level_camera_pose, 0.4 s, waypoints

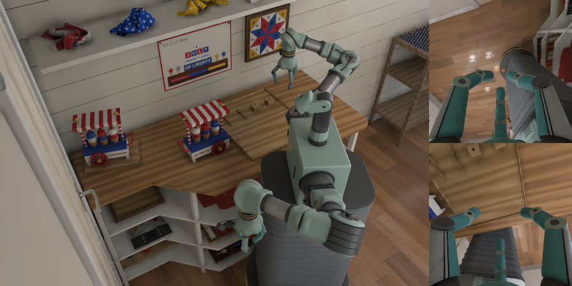R 305 1109 1618, 0 100 0, 96 0 -29, 80, tips 0 -48 147, 41 24 146, -41 24 147. L 60 1116 718, 0 100 0, -70 0 72, 30, tips 0 23 147, 20 -11 146, -20 -12 147. Base. Camera 1395, -3 68 73, 100 4 0
R576777654500600500596500471080t500500500i500500500m500500500 L515779429500600500430500572030t500500500i500500500m500500500 B500500500

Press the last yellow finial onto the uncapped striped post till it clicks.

R576777654500600501596500471080i501500500m500501500 Lm501500500
